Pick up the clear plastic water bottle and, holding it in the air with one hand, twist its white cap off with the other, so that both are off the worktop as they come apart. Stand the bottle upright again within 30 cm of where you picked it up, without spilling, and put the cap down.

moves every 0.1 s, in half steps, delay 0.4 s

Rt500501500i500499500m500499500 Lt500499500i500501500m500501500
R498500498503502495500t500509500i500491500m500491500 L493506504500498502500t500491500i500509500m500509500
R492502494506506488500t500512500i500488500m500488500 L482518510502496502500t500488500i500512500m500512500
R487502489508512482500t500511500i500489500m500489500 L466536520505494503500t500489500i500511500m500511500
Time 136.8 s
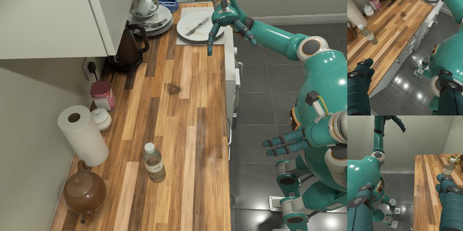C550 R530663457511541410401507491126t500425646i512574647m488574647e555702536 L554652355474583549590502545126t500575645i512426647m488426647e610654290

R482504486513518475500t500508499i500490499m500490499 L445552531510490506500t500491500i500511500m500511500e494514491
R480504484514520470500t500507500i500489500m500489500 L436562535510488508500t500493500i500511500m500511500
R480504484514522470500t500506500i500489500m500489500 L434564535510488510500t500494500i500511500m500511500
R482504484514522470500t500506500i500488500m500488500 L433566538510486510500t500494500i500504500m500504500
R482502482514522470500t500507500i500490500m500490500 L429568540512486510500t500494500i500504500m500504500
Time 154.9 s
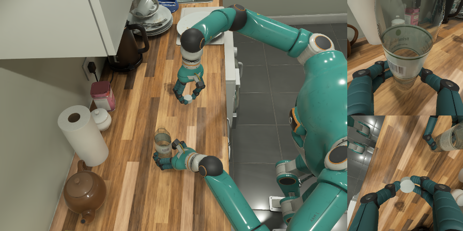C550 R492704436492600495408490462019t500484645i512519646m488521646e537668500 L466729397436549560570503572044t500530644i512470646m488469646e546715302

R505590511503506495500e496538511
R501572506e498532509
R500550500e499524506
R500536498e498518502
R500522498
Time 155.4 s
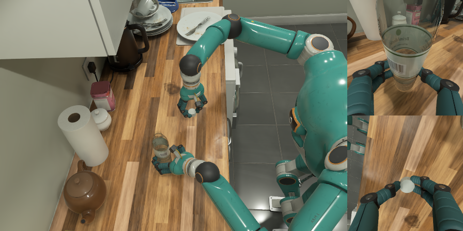C550 R494731442500600500404500470019t500484645i512519646m488521646e535680505 L466731397437548561570500572044t500530644i512470646m488469646e546716302

R500516500
hold
hold
R500508500t500518493i500485495m500484495 L500504500t500481495i500516496m500515497
R500502500t500499500i500499500m500499500 L500502500t500499500i500501500m500501500
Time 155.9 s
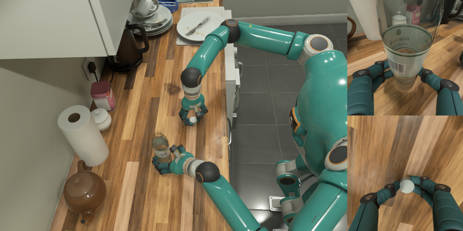C550 R494740442499600500404499471019t500483645i512518645m488521646e535684505 L466731397437549561570500572044t500530644i512470646m488469646e546716302

R500500500t500499500i500501500m500501500 Lt500501500i500499500m500499500
Rt500498500i500503500m500503500 L502500498t500502500i500498500m500498500
Rt500498499i500503500m500504500 Lt500502500i500497500m500497500
R500500500t500491499i500508500m500508500 Lt500507500i500493500m500493500
R500492500t500479499i500519500m500518500 Lt500517500i500483499m500483500
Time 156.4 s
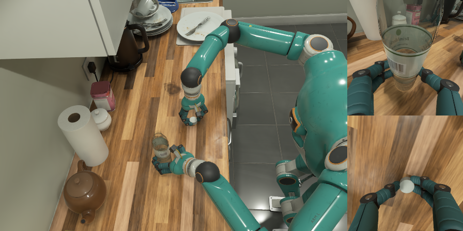C550 R494740442500600500404500471022t500481645i512519646m488521646e535683505 L466731397437549561570500572047t500532645i512468647m488468646e546716302

R500480500t500477500i500521500m500521500 Lt500525499i500476499m500478500
R500466502497500505500t500483501i500516501m500514501 L507496494t500518500i500483499m500484500
R505456503496500509500t500492501 L515492486t500508500i500492500m500492500
R509452504491500516500m500501500 L529484473e526472470
R513456505488500521500m500499500 L541476462
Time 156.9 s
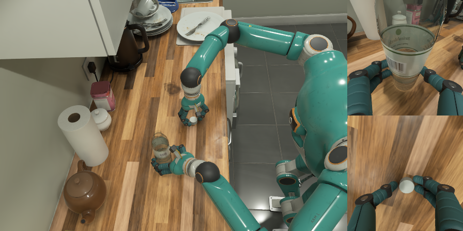C550 R494739442500600500404500471047t500468645i512531646m488533646e535683505 L466731396437549561570500572070t500544645i512457647m488456646e546716302

R516462509485500526500 L548464457
R516462509484500530500 L547454455
R519462510485500532500 L547444455
R521462510485500532500 L546438457
R518462508482500531500 L536450467
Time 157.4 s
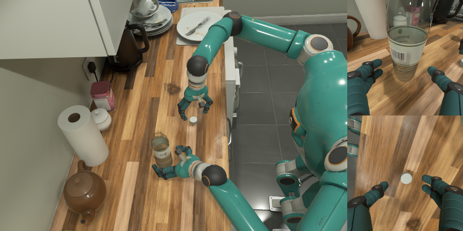C550 R496727443486599493405485472070t500456646i512543647m488543647e540678515 L473727390437549561569500572095t500557645i512444646m488444646e554708293

R516464509482500531500 L522470481
R516466509484500530500 L508486492
R516466509486500530500e542490540
R516466509486500528500
R514468507485500526500
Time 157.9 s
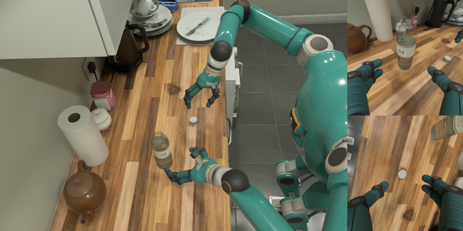C550 R500717445457588479415453477070t500456646i512543647m488543647e551675529 L484714379437549560569500572095t500557645i512444646m488444646e567691285

R512478506490500519500
R507486503495498513500
R502494502497498507500
hold
hold
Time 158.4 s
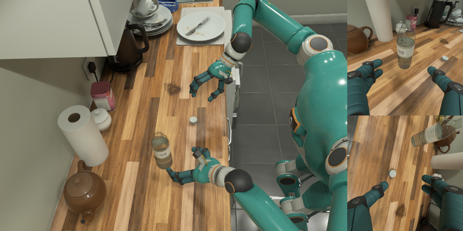C550 R504708447438572469429431484070t500456646i512543647m488543647e560674537 L485712378437549561570500572095t500557645i512444646m488444646e568691285

R500500500
hold
hold
hold
hold
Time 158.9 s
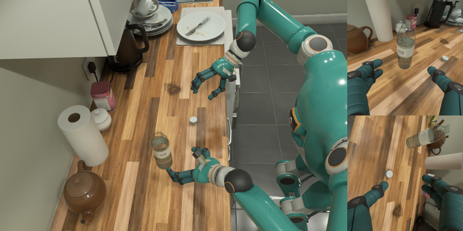C550 R505706447434567467434427485070t500456646i512543647m488543647e562674539 L485713378438549561570500572095t500557645i512444646m488444646e568691285

hold
hold
hold
hold
hold
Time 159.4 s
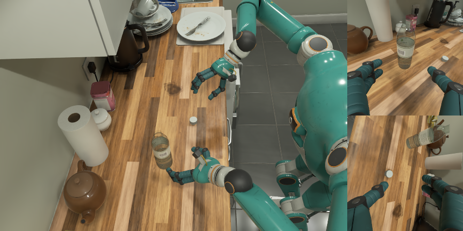C550 R505706447434567467434427485070t500456646i512543647m488543647e562674539 L485713378438549561570500572095t500557645i512444646m488444646e568691285

hold
hold
hold
hold
hold
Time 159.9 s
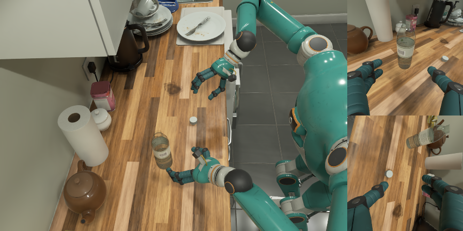C550 R505706447434567467434427485070t500456646i512543647m488543647e562674539 L485713378438549561570500572095t500557645i512444646m488444646e568691285

done
